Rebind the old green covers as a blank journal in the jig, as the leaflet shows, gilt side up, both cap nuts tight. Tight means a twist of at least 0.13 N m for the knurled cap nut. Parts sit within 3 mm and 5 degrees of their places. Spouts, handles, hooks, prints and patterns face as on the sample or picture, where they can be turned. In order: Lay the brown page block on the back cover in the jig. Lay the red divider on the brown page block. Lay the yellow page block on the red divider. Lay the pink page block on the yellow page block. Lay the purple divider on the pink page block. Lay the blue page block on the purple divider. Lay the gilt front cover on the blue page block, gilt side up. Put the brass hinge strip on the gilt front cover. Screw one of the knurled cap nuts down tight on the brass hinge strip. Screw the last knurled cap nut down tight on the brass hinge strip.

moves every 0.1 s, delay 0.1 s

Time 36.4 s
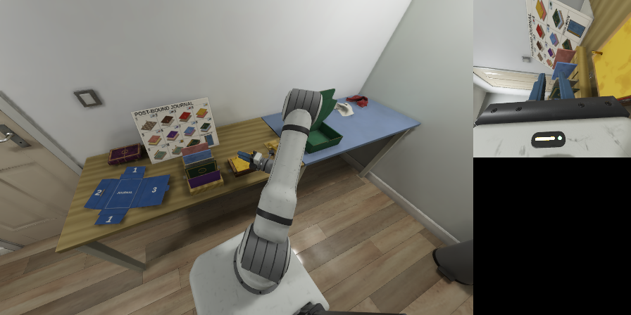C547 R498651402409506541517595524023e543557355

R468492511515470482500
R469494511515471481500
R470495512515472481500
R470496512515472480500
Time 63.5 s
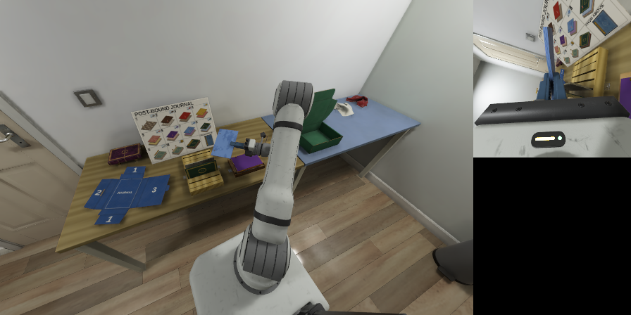C547 R494642407408500540513594531005e540554354

R530528497486531515500
R532533496487532512500
R534536496488532509500
R531537496490529506500
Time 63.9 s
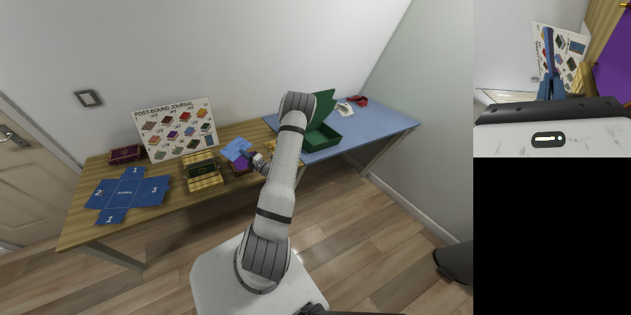C547 R506653406433496574504599510005e545562358

R527535496491525503500
R519527497494518501500
R512517498497511500500
R505508499499505500500
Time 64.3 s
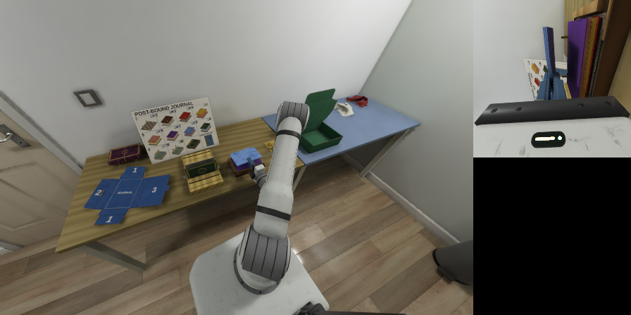C547 R517667404461503592501600497005e545574365

R501503500499502500500
hold
hold
hold
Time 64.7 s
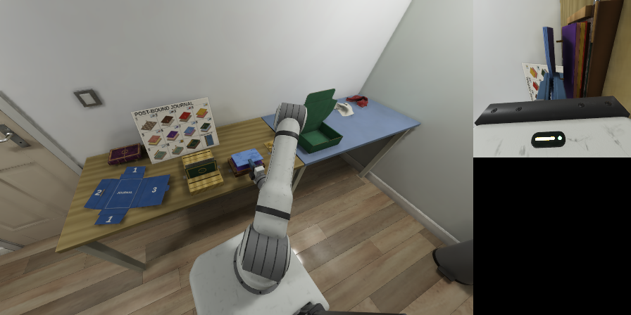C547 R518668404463504593501600496005e545574365

R500500501
R500502501
R500503500
R500504500499500500500
R500504500498500499500
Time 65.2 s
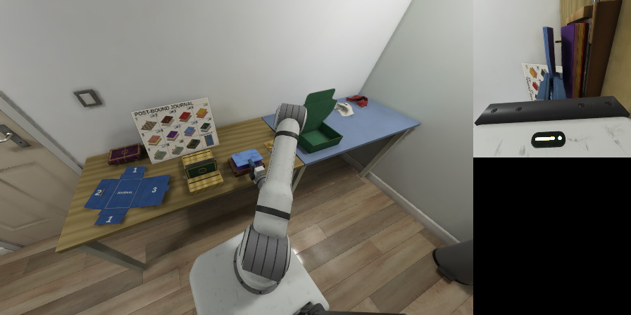C547 R518669404463504593501600496005e545575365

R500505500496500498500
R500505500495500498500
R499504500495500498500
R499503500496500498510
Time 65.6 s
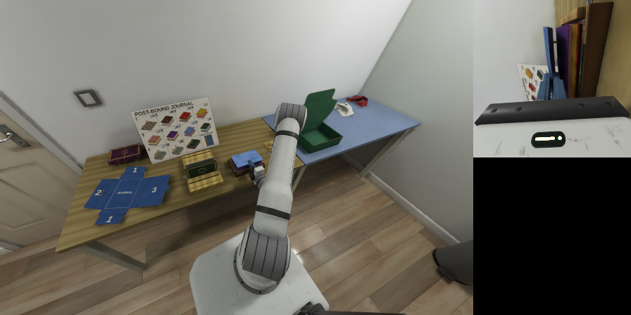C547 R518671404463510592504600491005e544574365

R500501500497500499507
hold
hold
hold
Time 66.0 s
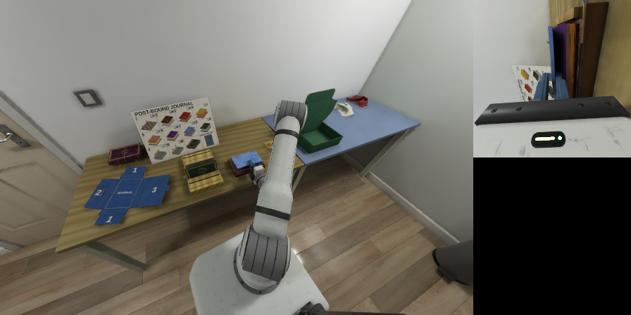C547 R517672404463514592505599487012e544572364

hold
R501500498
R502500494501500500509
R505500488
R506498484500499500511
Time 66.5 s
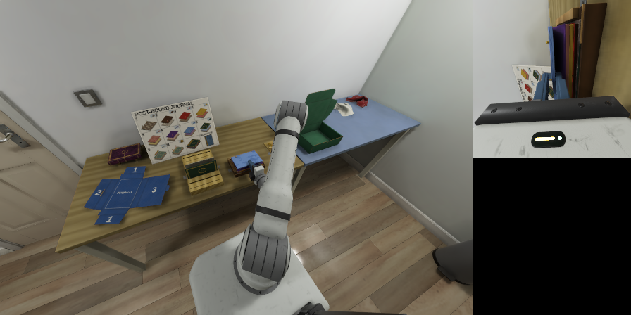C547 R518672403463514592505599487012e546573364

R503489482501496500500
R498480482501490500500
R488468487503481499500
R478462491505472497500
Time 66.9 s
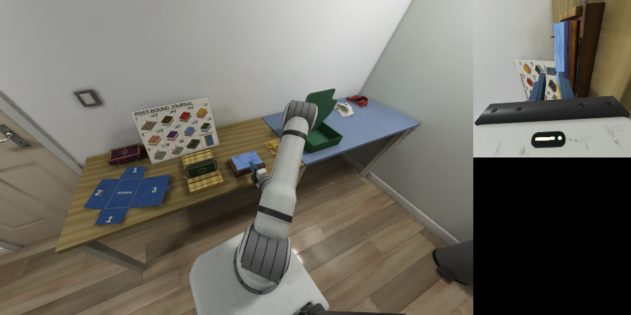C547 R518666396454512588506599489023e552565357

R471465493506466492500
R468471494507464488500
R468478495508464485500
R469484495509465483500
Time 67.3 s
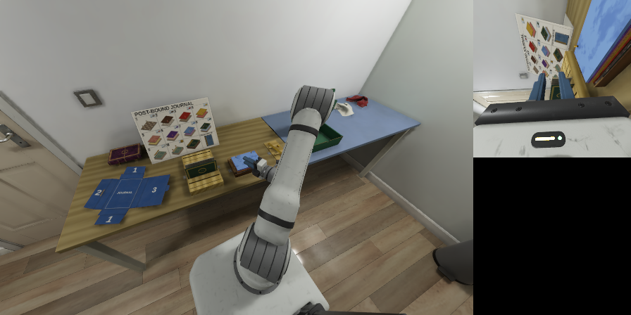C547 R506652393420514558521598505023e548550348

R470489495510466481500
R472492495510467479500
R474494496511469478500
R475495496512470478500
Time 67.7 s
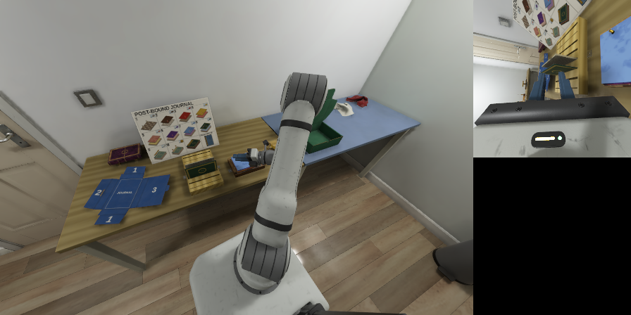C547 R495648391408531522537588530023e539544344

R476497496512470478500
R476499497512470477500
R476500498514471477500
R477500499515471478500
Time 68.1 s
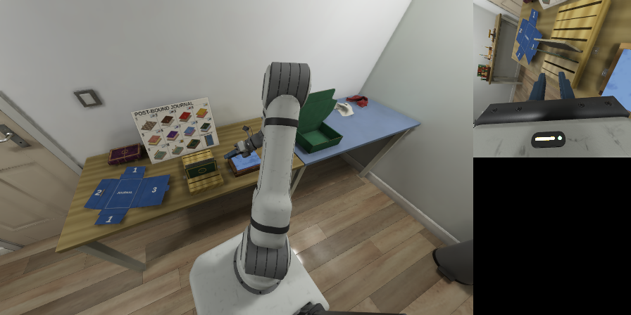C547 R483647389424564488542562566023e522536338

R477501499515471479500
R476503500516471479500
R475504500517471479500
R474505500517470480500
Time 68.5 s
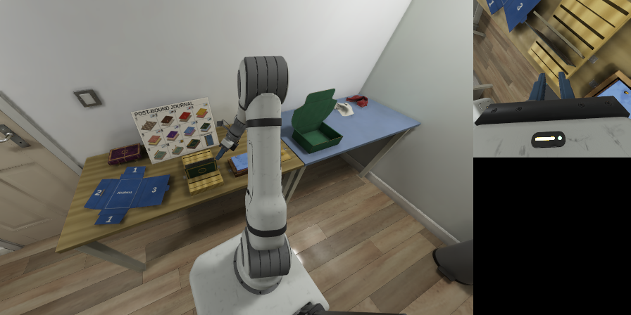C547 R474648389451585479525536590023e511533335

R473508500517470482500
R472511500517470483500
R472515498515472485500
R474519497512475487500
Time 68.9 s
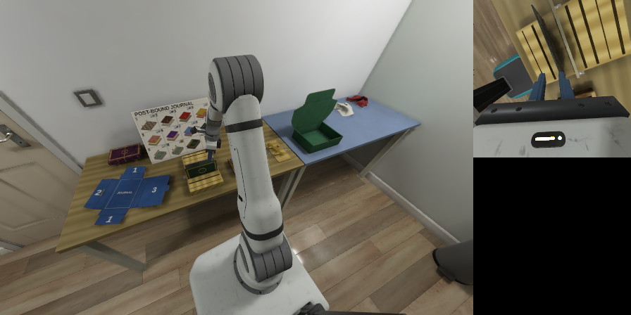C547 R461652389488599491483507598023e494533330

R479524496508483491500
R485525496504491496500
R492520496502496499500
R496513498
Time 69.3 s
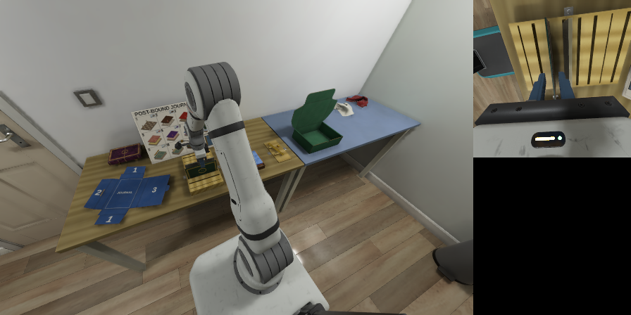C547 R453662388500600500463500593023e486537332

R498506498
hold
hold
hold
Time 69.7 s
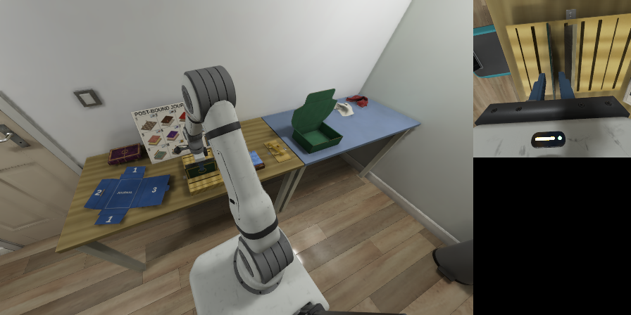C547 R452664387500600500462499593023e485538332

hold
R500500500500500500494
hold
hold
R500499500500500500494
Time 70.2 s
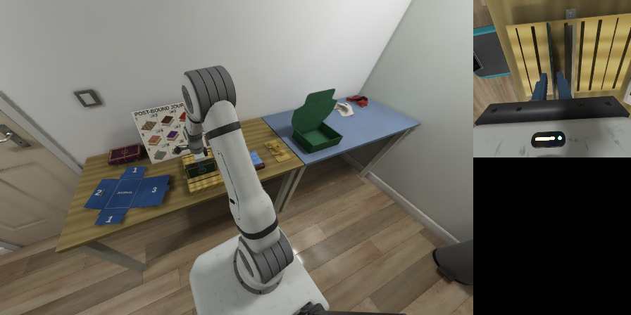C547 R452664387500600500462500593017e485538332

hold
R500500500500500500496
hold
R500500500500500500497
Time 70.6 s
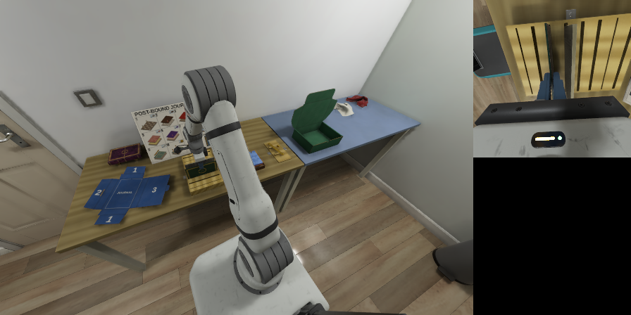C547 R452664387500600500462500593004e485538332

hold
hold
R501498499
R501494500
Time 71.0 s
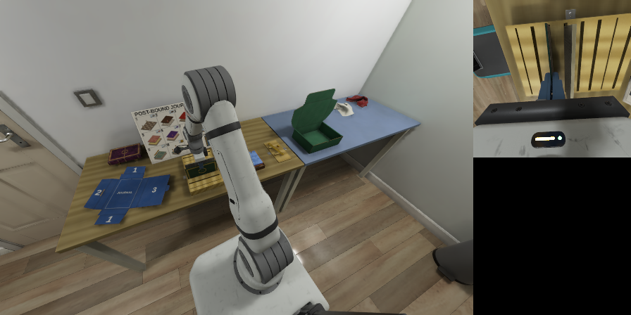C547 R452664387500600501462499593001e486538332

R501487500499500500504
R500476500
R501466500
R506457502
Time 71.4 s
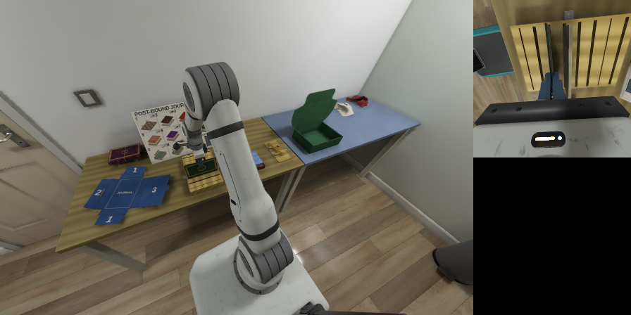C547 R452654387500600500462500593002e488534328

R511453504
R517455507499503502500
R523459508496507504500
R526470509492513508500
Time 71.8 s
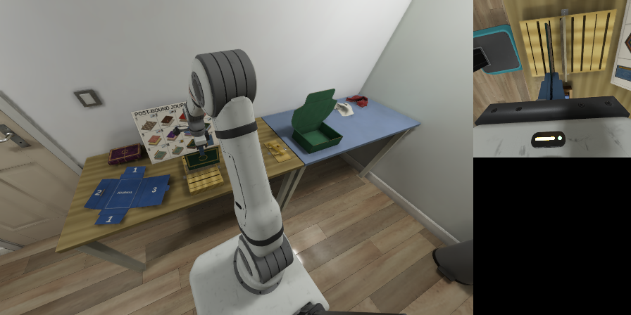C547 R458638389498600499465500594002e494529322

R526481507489520512500
R524493506485525516500
R522500504483527519500
R521506504482527521500
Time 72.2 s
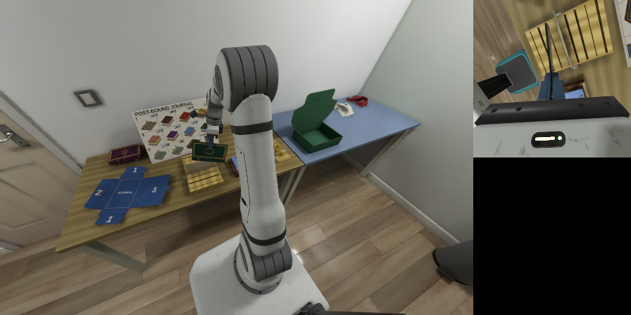C547 R470631392471594483498518598002e506528325

R519508503482527522500
R518509503481527522500
R517509504482527522500
R517510505483527523500
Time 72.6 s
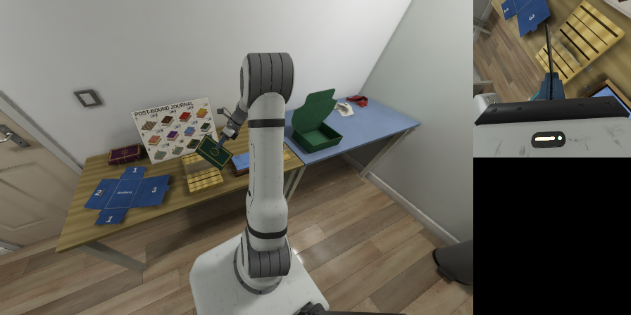C547 R477634394439576478523544587002e514532332

R517511505483527524500
R518512505483527524500
R518512506484527523500
R519512507485528523500
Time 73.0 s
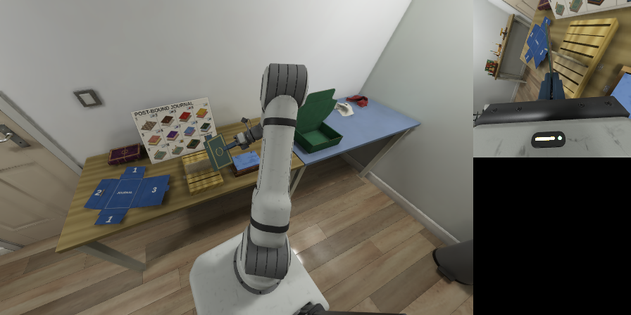C547 R485640396409541496532576557002e529541344

R520514507486529522500
R521516508486529521500
R522517508487530521500
R525520508488532520500
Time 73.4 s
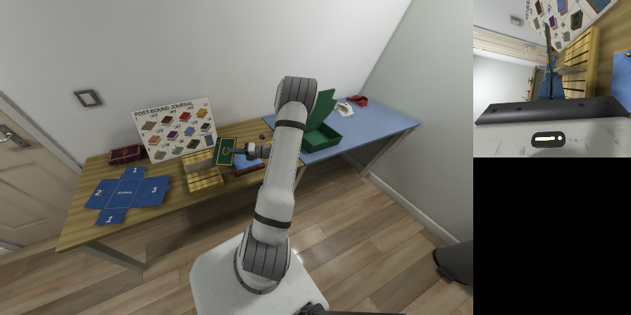C547 R494646400406513532522594526002e541551351

R528523507488533517500
R530526507489534514500
R532529507491535512500
R533532505492535508500
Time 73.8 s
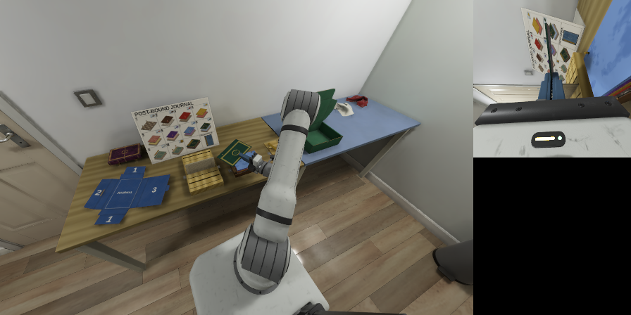C547 R507657403431503573507600503002e547563358

R531531503493532504500
R523524501495523502500
R515516501497515500500
R507508501
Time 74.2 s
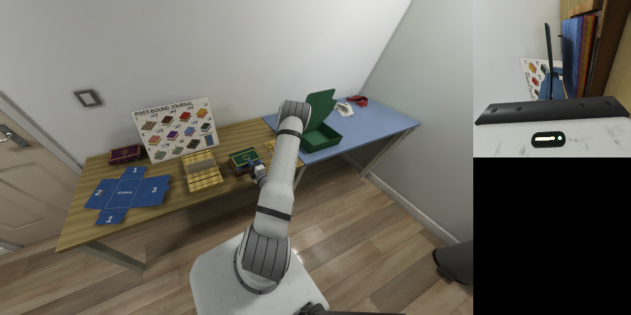C547 R517668403461507592502600493002e545572364

R501502500500502500500
hold
hold
hold
hold
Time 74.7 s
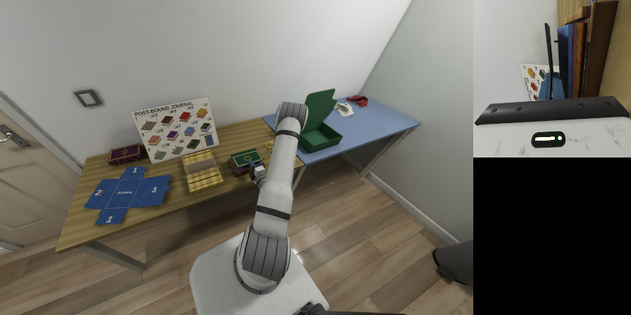C547 R518669403463507593502600493002e545573364

hold
R500499501
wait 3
R500500500
R500501500
R500502500
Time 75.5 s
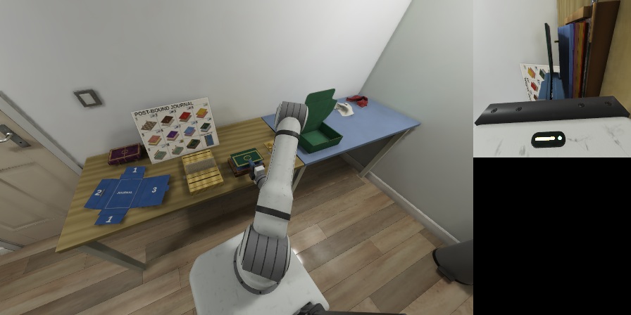C547 R518669404463507593502600493002e545573364

R499503501
R499503501499500499500
R500503501497500499500
R500502500496500499500
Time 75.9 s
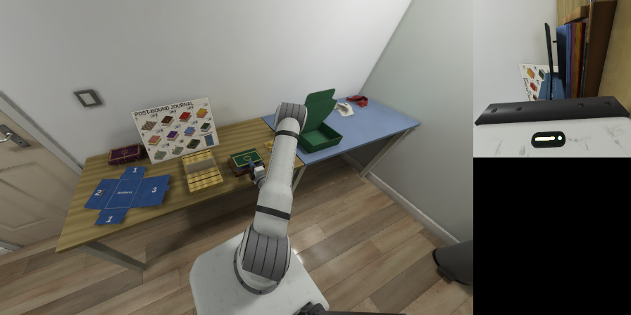C547 R517670404463508593503600493002e544574365

R500501500496500499500
hold
R500500500499500499511
hold
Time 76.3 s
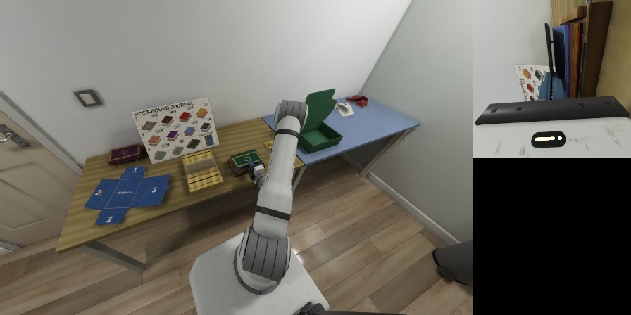C547 R518670404463513592504599488002e544571364

hold
hold
hold
hold
R501499498
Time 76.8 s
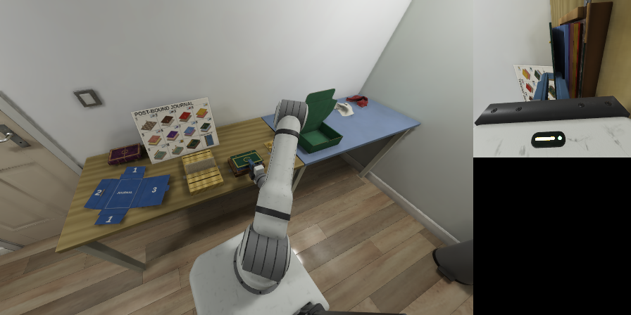C547 R517670404463513592505599488013e544571363

R502499495500500500508
R504500490
R505499486500499499515
R504494485502496496500
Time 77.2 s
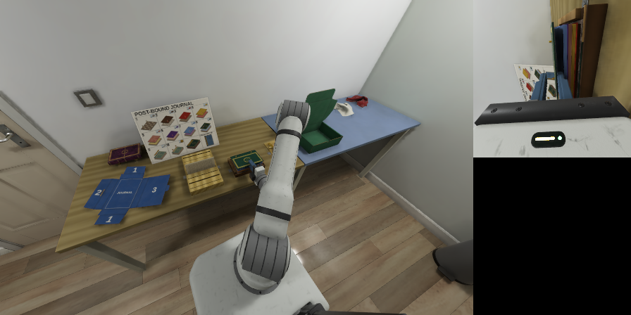C547 R519669401463512592505599489026e547571363

R503492483504493493500
R501483490510488487500
R498477498515484482500
R496477504518481478500
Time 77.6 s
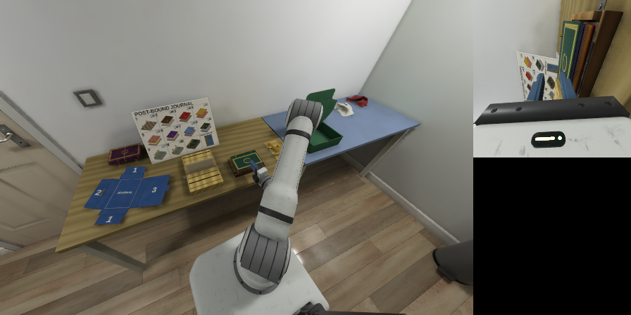C547 R519663397450508586524597504028e554566357

R496479507520480477500
R497483508521480476500
R498488508522480476500
R499492508522480476500
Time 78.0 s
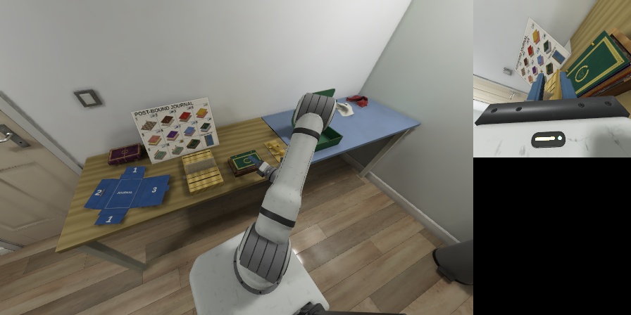C547 R518656400429505570548577543028e556560352

R500495508522480476500
R501497509522480477500
R502499509522480477500
R504501508523480477500
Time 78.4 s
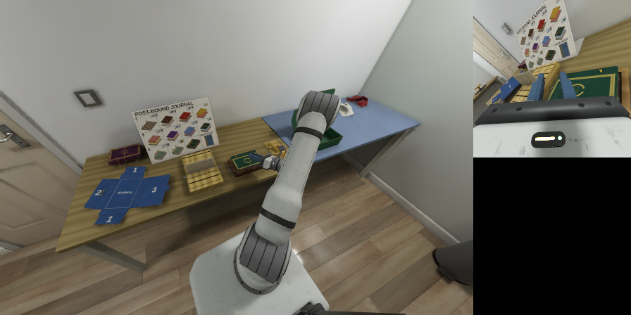C547 R518655403415512552551544574028e557558350

R505503508523480478500
R507505509522480478500
R508507510522479478500
R510507510522478478500
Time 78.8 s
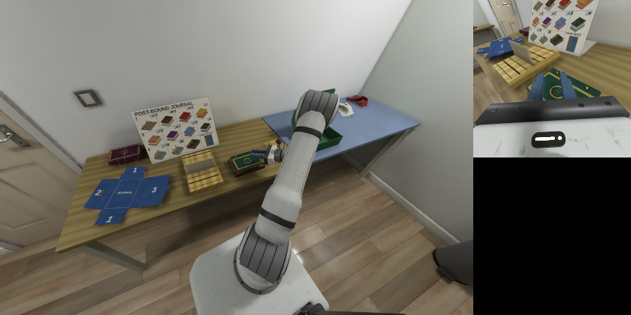C547 R521657407409530529529494596028e555558351

R512509510522478479500
R513510511522478479500
R514511512522477479500
R516511514521476480500
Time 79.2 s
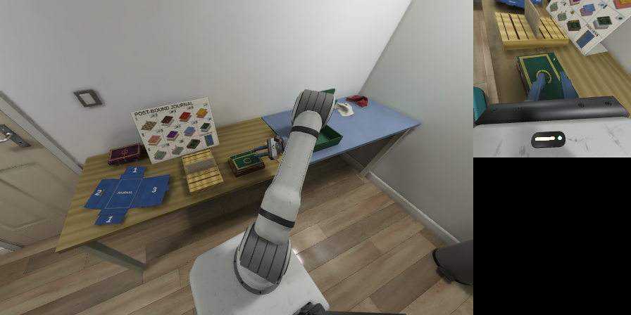C547 R526661412415551512489459591028e553558352

R519511515520476480500
R520512516520475480500
R521512517519474480500
R522512518518473481500
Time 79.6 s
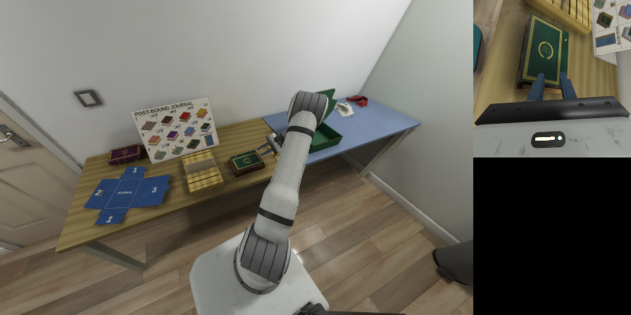C547 R535666419431572501445446563028e550561355

R524512519517472481500
R525512520516472481500
R525512521515471481500
R526512522514470481500
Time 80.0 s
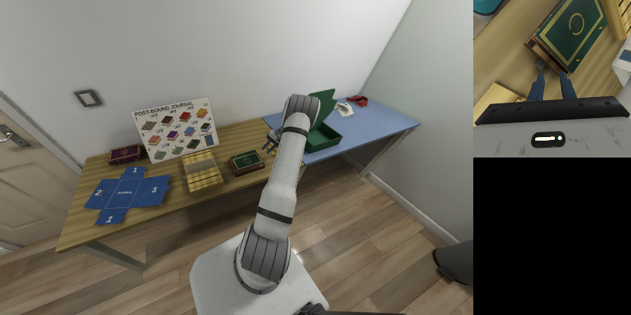C547 R546671428454589496413456520028e548565359

R527512523513470481500
R528513523511469482500
R528513523510469482500
R526514521508471483500
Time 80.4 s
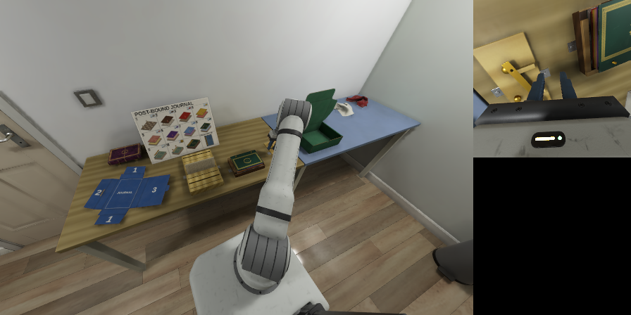C547 R558677438481598497406481471028e545571363

R523513518506474485500
R517511513503481489500
R511507509502488492500
R505503504501494496500
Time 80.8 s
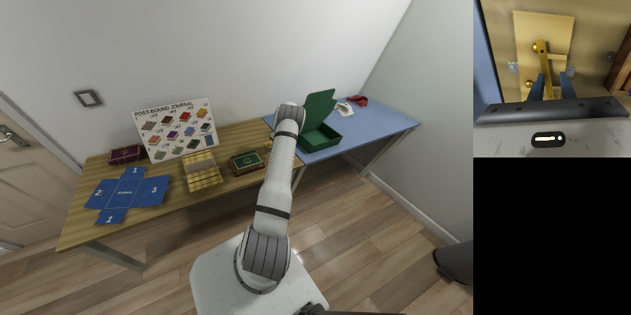C547 R565681443498600499417498445028e544576366

hold
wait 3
R500500499
hold
hold
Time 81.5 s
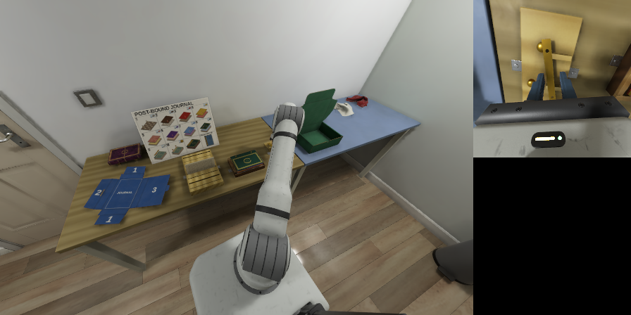C547 R566681444500600500418500442028e544577366

hold
R500501502500500500496
R500503504
R499506505500500500496
R499507505
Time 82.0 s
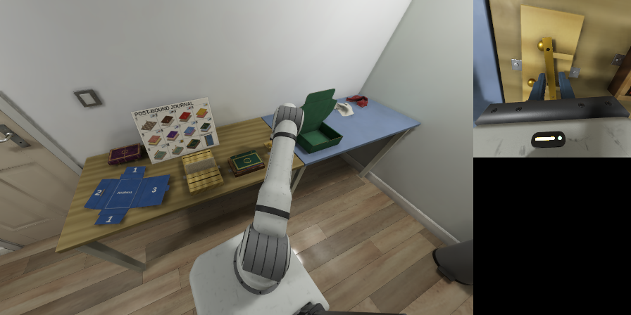C547 R565683445500600500418500442021e544579367

R500505503
R500504501500500500496
R500502500
R500501500500500500496
